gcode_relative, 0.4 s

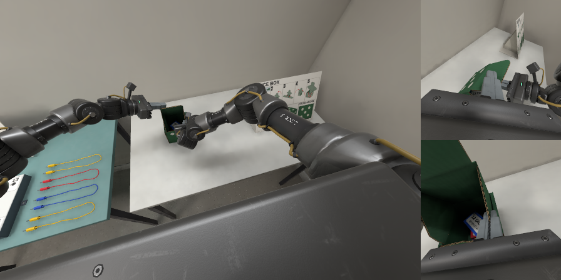R 658 -22 135, 88 -4 -47, -5 -100 -2, 2. L 664 63 275, 32 -85 -42, -94 -34 -1, 0. Base. Camera 117 -18 756, 53 -14 -84, -26 -97 0

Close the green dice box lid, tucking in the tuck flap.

T1 G91 G1 X0.0 Y0.0 Z0.0 A0.0 B0.0 C0.0 S0.2
T2 G91 G1 X-16.7 Y-2.8 Z-32.6 A-0.1 B-0.1 C3.6 S0.0
